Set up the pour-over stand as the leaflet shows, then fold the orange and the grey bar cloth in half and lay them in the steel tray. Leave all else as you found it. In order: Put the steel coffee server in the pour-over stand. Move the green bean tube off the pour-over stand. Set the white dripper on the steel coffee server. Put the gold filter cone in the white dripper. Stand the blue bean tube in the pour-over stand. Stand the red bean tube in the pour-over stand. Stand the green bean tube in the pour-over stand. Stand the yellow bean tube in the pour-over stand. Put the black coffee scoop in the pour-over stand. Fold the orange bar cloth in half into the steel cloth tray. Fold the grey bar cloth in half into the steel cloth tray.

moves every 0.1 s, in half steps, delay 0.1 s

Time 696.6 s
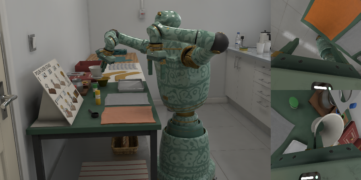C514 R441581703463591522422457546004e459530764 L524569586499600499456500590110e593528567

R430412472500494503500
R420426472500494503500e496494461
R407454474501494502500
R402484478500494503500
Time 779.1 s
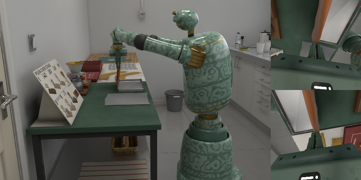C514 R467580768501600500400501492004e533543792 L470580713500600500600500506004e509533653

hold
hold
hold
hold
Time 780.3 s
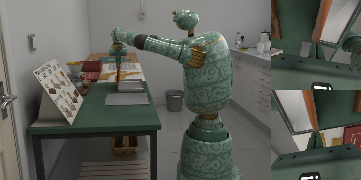C514 R467580768500600500400500492004e533543792 L470580713500600500600500506004e509533653

hold
hold
hold
hold
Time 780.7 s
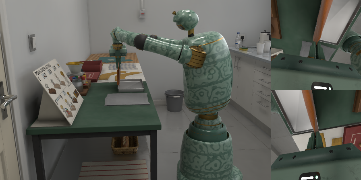C514 R467580768500600500400500492004e533543792 L470580713500600500600500506004e509533653

hold
hold
hold
hold
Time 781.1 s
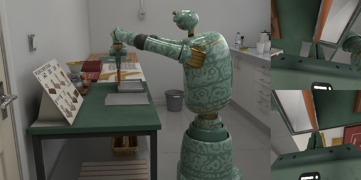C514 R467580768500600500400500492004e533543792 L470580713500600500600500506004e509533653

hold
hold
R504514499 L504514499
R510530497 L510532497
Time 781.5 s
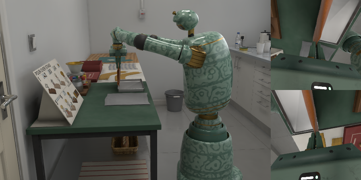C514 R467580768500600500400500492004e533543792 L470581713500600500600500506004e509533653

R522550499 L520550497
R533558501 L532558499
R547560500499502508500 L547558500500502507500
R556554501499502516500 L556554501499502516500
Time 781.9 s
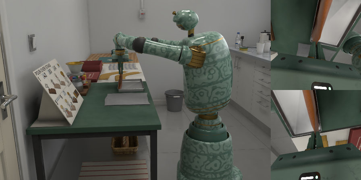C514 R472591768500600500400500492004e536549797 L475592713499600500600501506004e507537649

R561550502499500518500 L560550501500500520500
R561548502498500521500 L560548501498500521500
R560544501498500521500 L558546502498500521500
R560540501498500521500 L558542502498500521500
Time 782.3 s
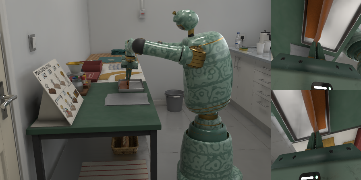C514 R484602768485599500401485493004e548558811 L487602713484599499599516506004e506538643

R556538501497500520500 L553538501500500520500
R548538502499500518500 L547536500500500517500
R541538502498500514500 L540536500499500513490
R533532501498500511500 L533534501498500511500
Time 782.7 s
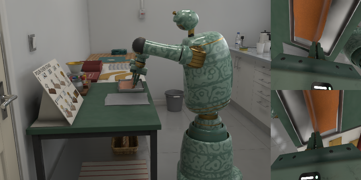C514 R495610769471596499405471493004e561564820 L497611714471596499596529506004e506537645

R523524501500500507500 L523526501499502508500
R514514499501500504500 L514514499499502506500
R507508500 L507506500500500503500
R503502500500498503500
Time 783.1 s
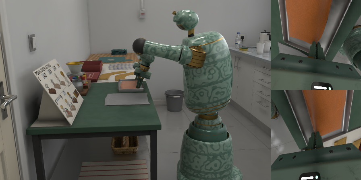C514 R499615769467594498406467493004e567567823 L501616714466594498594534505004e507538648

hold
hold
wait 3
R501498502
hold
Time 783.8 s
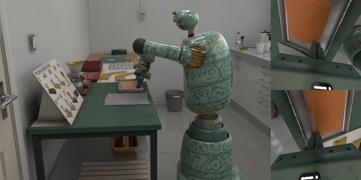C514 R499615769466594498406466493004e568567823 L501616714466594498594534505004e507538649

hold
R500500500
hold
R500500500500500500522 L502498499500500500522
R502498499
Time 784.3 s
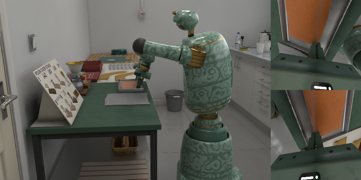C514 R499615769466594498406466493010e568567823 L501616714466594498594534505004e507538649

R502498499
hold
R503492500 L501492502
R503482500 L503482500
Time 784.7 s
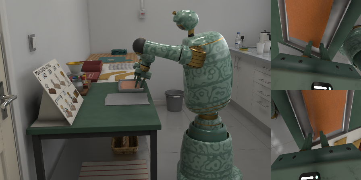C514 R499615769466594498406466493026e568567823 L501616714466594498594534505026e507538649

R506462498 L507464500
R509442496 L512442496
R510434483500502497519 L511432482502500499519
R502436459501502494500 L509438458499500496500
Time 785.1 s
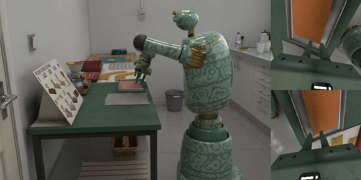C514 R501604768466594498406466493043e567562823 L503605713466594499594534505028e508530646

R490450428500502490500 L502452429498500491500
R482466404501502487500 L498468402501502487500
R476480389499502486500 L493480386501502484500
R474486383499502486500 L487488381499502486500
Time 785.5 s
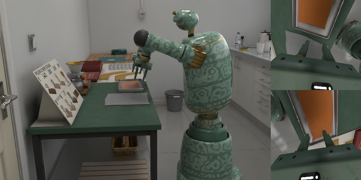C514 R498597753473596498404473494045e554557816 L503598698472596499596528504045e509526632

R474494383499504486500 L480494381498502484500
R474500383501504487500 L475500382498502484500
R472504381501502487500 L471506382500502483500
R472508384501502487500 L468510385499502486500
